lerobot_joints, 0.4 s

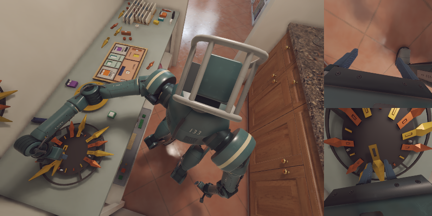R joints 87 37 -77 56 -98 97 -18, 599 -330 903, 1 0 -100, -58 82 0, 33. L joints 10 28 -109 31 -142 2 -111, 96 375 295, -1 1 -100, 0 -100 -1, 110. Torso joints 307. Base. Camera 366 87 1664, -37 -31 -88, -71 70 5
{"right_j1.pos": 87.0, "right_j2.pos": 37.4, "right_j3.pos": -77.1, "right_j4.pos": 55.9, "right_j5.pos": -98.3, "right_j6.pos": 97.5, "right_j7.pos": -17.5, "right_grip.pos": 30, "left_j1.pos": 9.5, "left_j2.pos": 28.2, "left_j3.pos": -108.6, "left_j4.pos": 30.5, "left_j5.pos": -142.2, "left_j6.pos": 1.7, "left_j7.pos": -111.4, "left_grip.pos": 100, "t1.pos": 307.4, "forward.pos": 0.0, "left.pos": 0.0, "turn_left.pos": 0.0}

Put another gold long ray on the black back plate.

{"right_j1.pos": 87.0, "right_j2.pos": 37.9, "right_j3.pos": -77.0, "right_j4.pos": 56.5, "right_j5.pos": -98.3, "right_j6.pos": 97.3, "right_j7.pos": -17.3, "right_grip.pos": 21, "left_j1.pos": 9.2, "left_j2.pos": 28.5, "left_j3.pos": -107.3, "left_j4.pos": 31.0, "left_j5.pos": -142.9, "left_j6.pos": 2.1, "left_j7.pos": -111.8, "left_grip.pos": 100, "t1.pos": 307.4, "forward.pos": 28.2, "left.pos": 18.3, "turn_left.pos": 5.7}
